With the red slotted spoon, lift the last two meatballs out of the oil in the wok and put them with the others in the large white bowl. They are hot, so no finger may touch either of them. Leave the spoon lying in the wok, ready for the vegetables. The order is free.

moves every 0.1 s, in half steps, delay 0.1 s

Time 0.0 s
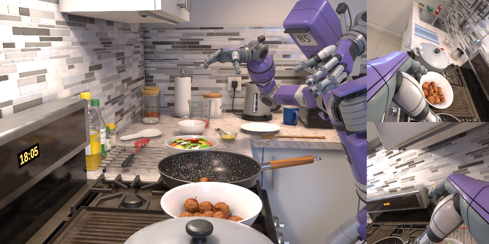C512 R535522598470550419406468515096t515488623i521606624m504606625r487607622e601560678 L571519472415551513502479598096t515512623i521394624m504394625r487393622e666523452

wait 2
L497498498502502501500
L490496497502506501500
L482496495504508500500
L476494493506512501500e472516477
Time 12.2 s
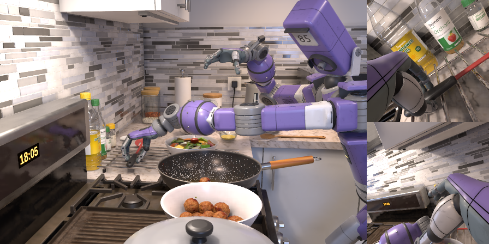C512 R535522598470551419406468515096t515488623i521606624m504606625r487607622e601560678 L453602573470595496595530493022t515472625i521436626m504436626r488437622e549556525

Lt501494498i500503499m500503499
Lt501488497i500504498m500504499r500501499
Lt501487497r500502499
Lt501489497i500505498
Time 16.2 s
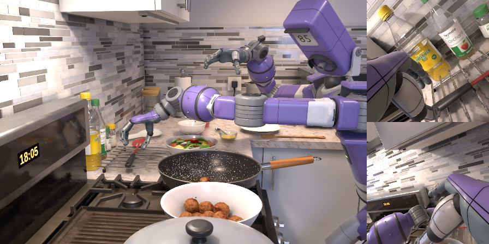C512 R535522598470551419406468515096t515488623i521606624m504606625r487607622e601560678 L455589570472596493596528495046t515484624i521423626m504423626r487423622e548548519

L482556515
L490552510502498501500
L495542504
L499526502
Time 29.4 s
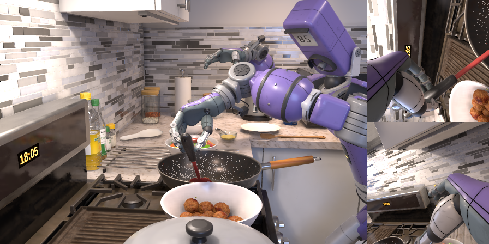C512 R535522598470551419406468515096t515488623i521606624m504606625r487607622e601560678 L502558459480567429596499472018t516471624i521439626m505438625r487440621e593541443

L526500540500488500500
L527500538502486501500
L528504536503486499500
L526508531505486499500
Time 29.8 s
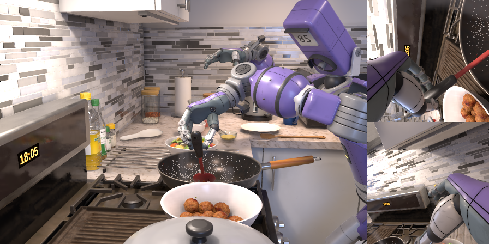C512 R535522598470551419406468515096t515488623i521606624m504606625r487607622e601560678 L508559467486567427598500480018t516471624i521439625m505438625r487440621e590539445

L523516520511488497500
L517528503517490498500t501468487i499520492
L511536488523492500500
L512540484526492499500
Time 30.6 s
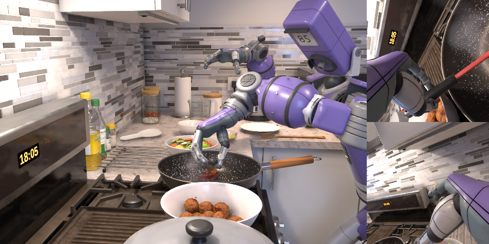C512 R535522598470551419406468515096t515488623i521606624m504606625r487607622e601560678 L516573469496586449600501495018t516471624i522439626m505438625r487440621e595543442

L506520522533496503500
L501506522534498501500
L500496512534500501500r501502500
L501490491534500501500
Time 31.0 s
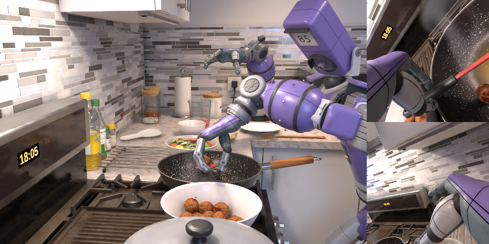C512 R535522598470551419406468515096t515488623i521606624m504606625r487607622e601560678 L517577474497596471600503498018t516471624i522439626m505438625r488440621e600545440

L501488475531500502500
L501488475524500502500
L501492482515500502500
L501496491509500501500
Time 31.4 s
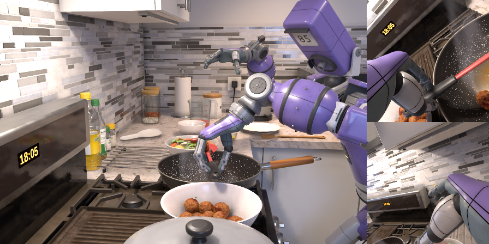C512 R535522598470551419406468515096t515488623i521606624m504606625r487607622e601560678 L517575470495599490600505499018t516471624i522439626m505438625r488439621e606547438

hold
hold
hold
L504496484500498500500
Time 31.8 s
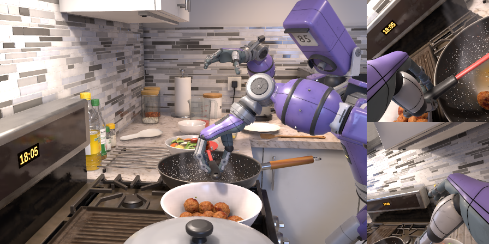C512 R535522598470551419406468515096t515488623i521606624m504606625r487607622e601560678 L517574470495600493600505499018t516471624i522439626m505438625r488439621e607547438

L507488463498496499500
L512480438498494499500
L516474419499492497500
L519470410499492497500
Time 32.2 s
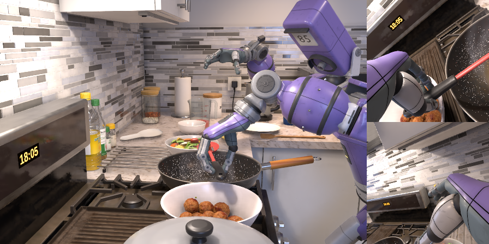C512 R535522598470550419406468515096t515488623i521606624m504606625r487607622e601560678 L519572460496600492600504502018t516471624i522439626m505438625r488439621e610548437

L520470405498492499500
L521470404497490498500
L520470401497490498500
L519474403497490498500e504504498
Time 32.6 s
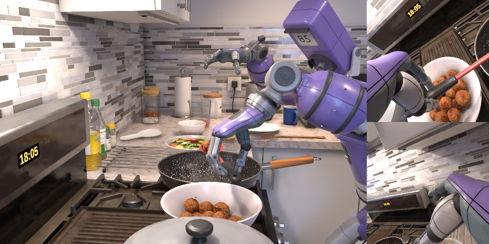C512 R535522598470550419406468515096t515488623i521606624m504606625r487607622e601560678 L524565439498599490600502509018t516471624i522439626m505438625r488439621e615548436

L520478401497490498500e498504499
L519480403495490497500
L520482401494490499500
L519486398492490498500
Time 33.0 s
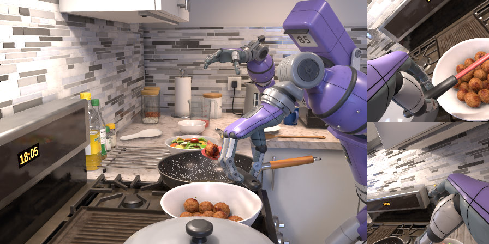C512 R535522598470551419406468515096t515488623i521606624m504606625r487607622e601560678 L528560417501599487599501516018t516471624i522439626m505438625r488439621e615549436

L520488401492490498500
L518490400492490498500
L519490403492490498500
L514484418487490495500
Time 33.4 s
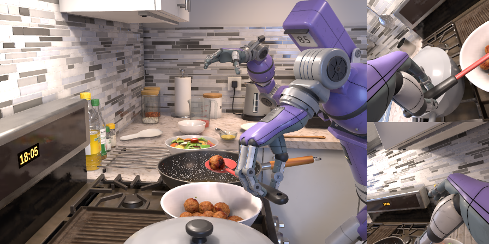C512 R535522598470550419406468515096t515488623i521606624m504606625r487607622e601560678 L532558397503598483597501522018t516471624i522439626m505438625r488439621e612547437

L508476438479492493500e474480508
L500468472471496490500e487486506
L493462500468498488500e495494504
L489464519466498487500e496500502
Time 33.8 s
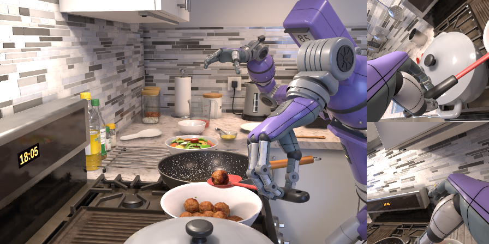C512 R535522598470551419406468515096t515488623i521606624m504606625r487607622e601560678 L534553384511594467596499528018t516471624i522439626m505438625r488439621e606543438

L487464527469500487500e496498502
L486464533469500487500e493496505
L485464538469500487500e486494504
L483464541470500488500e487494506
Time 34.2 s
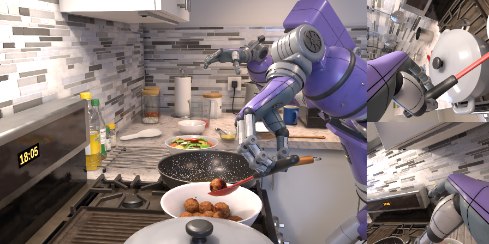C512 R535522598470551419406468515096t515488623i521606624m504606625r487607622e601560678 L532544389520581445596496529018t516471624i522439626m505438625r488439621e605543439

L481466542472500489500
L484472537476500489500
L490482526484500491500
L495492513493500496500
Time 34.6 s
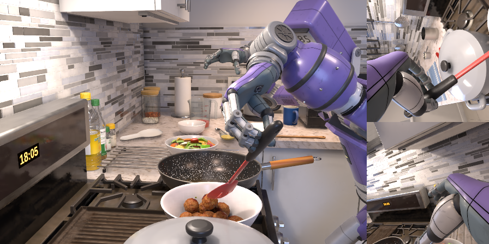C512 R535522598470551419406468515096t515488623i521606624m504606625r487607622e601560678 L529537396526567430595494530018t516471624i522439626m505437625r488439621e602541440

hold
L500500500
hold
L502496501
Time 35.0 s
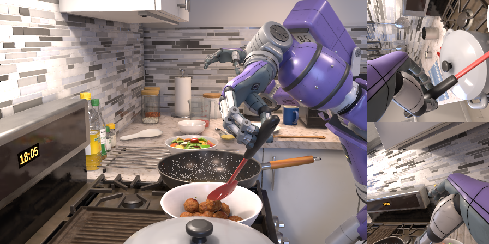C512 R535522598470551419406468515096t515488623i521606624m504606625r487607622e601560678 L528537397527565429595493530018t516471624i522439626m505437625r488439621e601541440

L505480503500502504500
L507462511502506508500
L508446534501512510500
L505438560497518510500
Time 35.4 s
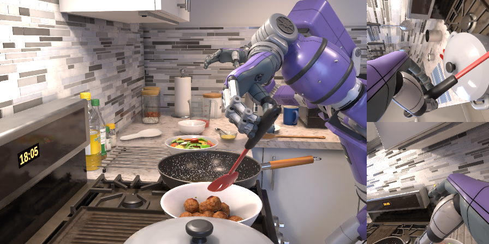C512 R535522598470551419406468515096t515488623i521606624m504606625r487607622e601560678 L529531399522567429596497527018t516471624i522439626m505437625r488439621e601540440

L493450584490524506500
L485468599487526499500
L479482605486526497500
L478490607483526497500
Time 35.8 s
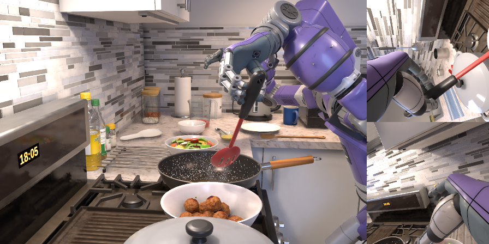C512 R535522598470551419406468515096t515488623i521606624m504606625r487607622e601560678 L527521418506561421600501509018t516471624i522439626m505437625r488439621e601539440

L482496607483524497500
L484500608483524497500
L485514607481520496500
L489532600479516497500
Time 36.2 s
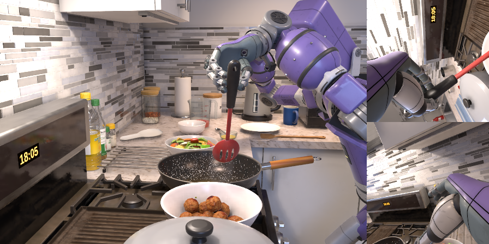C512 R535522598470551419406468515096t515488623i521606624m504606625r487607622e601560678 L523520438494551414600500492018t516471624i522439626m505437625r488439621e597537442

L494550582478512499500e487500506
L498560564479506500500e495502501
L501548538485502498500
L500530521491502499500
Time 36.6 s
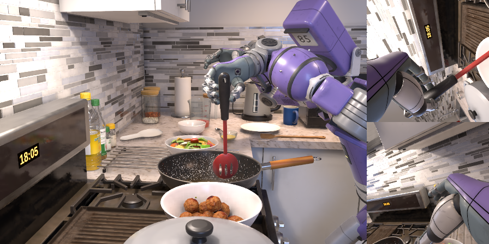C512 R535522598470551419406468515096t515488623i521606624m504606625r487607622e601560678 L521530457486534407599496484018t516471624i522439626m505437625r488439622e594538444

L499514509
hold
hold
L498508496500490500500
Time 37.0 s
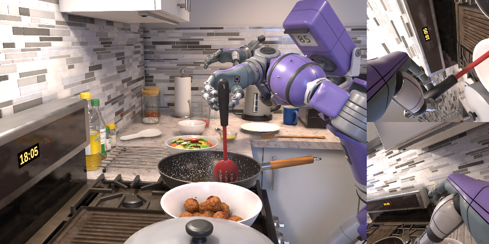C512 R535522598470551419406468515096t515488623i521606624m504606625r487607622e601560678 L521533459485532406598496483018t516471624i522439626m505437625r488439622e593538444

L493520492499484502500
L493532489502488501500
L497538485507496500500
L502538476514498499500
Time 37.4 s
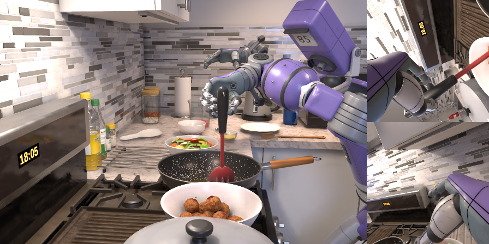C512 R535522598470551419406468515096t515488623i521606624m504606625r487607622e601560678 L520538457493533406600496491018t516471624i522439626m505437625r488439622e591539444

L502534469520500498500
L499532469523500500500
L498536471523502500500
L492536477524506498500
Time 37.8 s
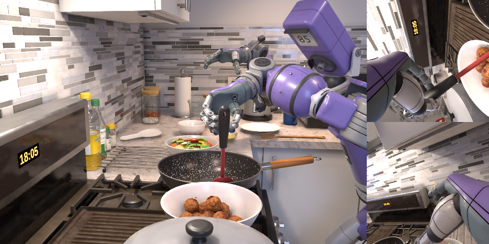C512 R535522598470551419406468515096t515488623i521606624m504606625r487607622e601560678 L521545452494545411600497491018t516471624i522439626m505437625r488439622e597542441

L485536482526510499500
L477534492523516500500
L472530500520522498500
L470520513515524497500
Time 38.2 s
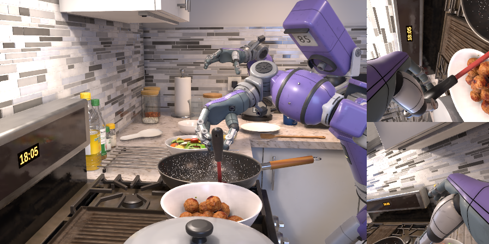C512 R535522598470551419406468515096t515488623i521606624m504606625r487607622e601560678 L516555448487561422598498481018t516471624i522439626m505437625r488439622e603545439

L470512524510524499500
L473508535505524499500
L477504540503522499500
L481500542502520501500
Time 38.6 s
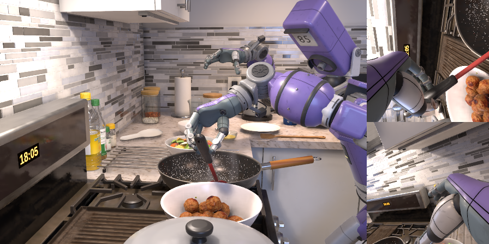C512 R535522598470551419406468515096t515488623i521606624m504606625r487607622e601560678 L510558454474566430593498464018t516471624i522439626m505437625r488439622e603546439

L481500542502522501500
L482500543500522500500t502468487r500502500
L484502544501522498500
L484502544503522499500
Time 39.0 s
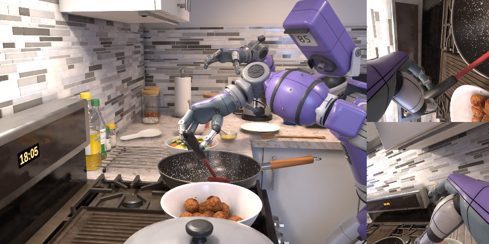C512 R535522598470551419406468515096t515488623i521606624m504606625r487607622e601560678 L505558464464566435586498450018t516471624i522439626m505437625r488439622e600545440

L483506541505522499500
L481514529509520496500
L478524518512518491500
L475530511516516488500e490496506
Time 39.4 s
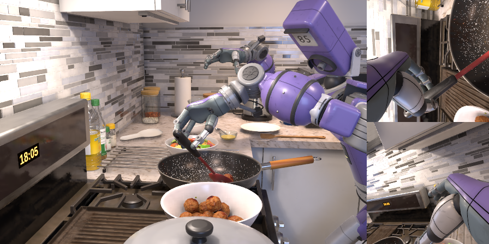C512 R535522598470551419406468515096t515488623i521606624m504606625r487607622e601560678 L501560472456570444578499437018t516471624i522439626m505437625r488439622e598545441

L474534508519514488500e487496506
L474536508517514487500e484498507
L475538511518514485500e478502510
L478534515518514485500e475500511
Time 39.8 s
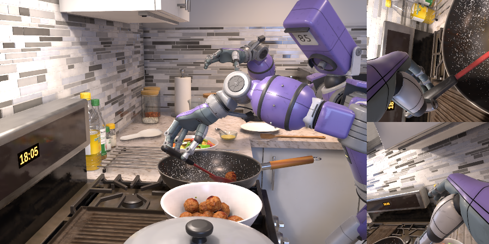C512 R535522598470551419406468515096t515488623i521606624m504606625r487607622e602560678 L495568474458581458570500429018t516471624i522439626m505437625r488439622e595544442

L481534517519514483500e472500512
L494530519521510480500e476500509
L508526518521504475500e482500508
L513508514523500476500e484498507
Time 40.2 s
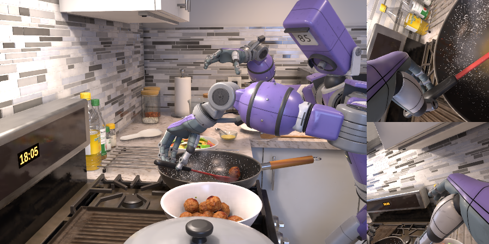C512 R535522598470551419406468515096t515488623i521606624m504606625r487607622e602560678 L493575478466590473564501423018t516471624i522439626m505437625r488439622e590545444

L508496509523500476500e481496510
L496490495524500474500e469494517
L482488483521500475500e461492524
L482492483517500482500e464494523
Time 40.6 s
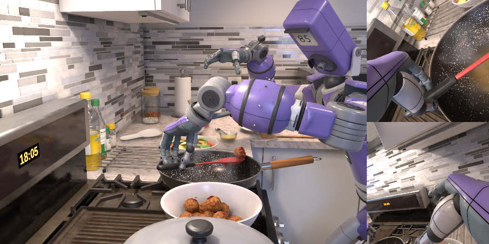C512 R535522598470551419406468515096t515488623i521606624m504606625r487607622e601560678 L495576480483598489564502423018t516471624i522439626m505437625r488439622e585544447

L487494490510500490500e479496513
Le489496507
L498498499501498498500
hold
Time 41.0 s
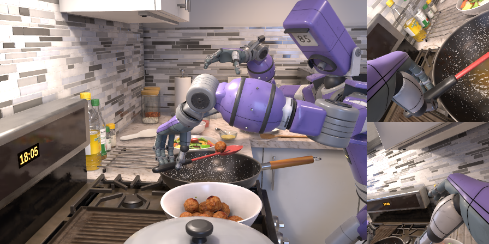C512 R535522598470551419406468515096t515488623i521606624m504606625r487607622e601560678 L492575478492600497564503423018t516471624i522439626m505437625r488439622e580543451

hold
L505496480500496500500
L509490457500492500500
L514484432500486500500
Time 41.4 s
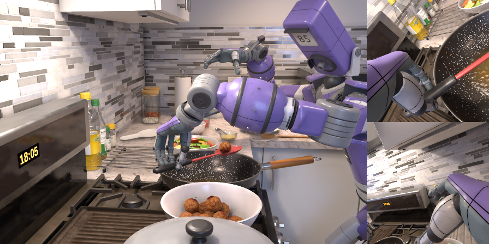C512 R535522598470550419406468515096t515488623i521606624m504606625r487607622e601560678 L493574475492600497566503425018t516471624i522439626m505437625r488439622e581543450

L517480413499480502500
L520478405498476503500
L523476400498476503500
L526476398499476502500
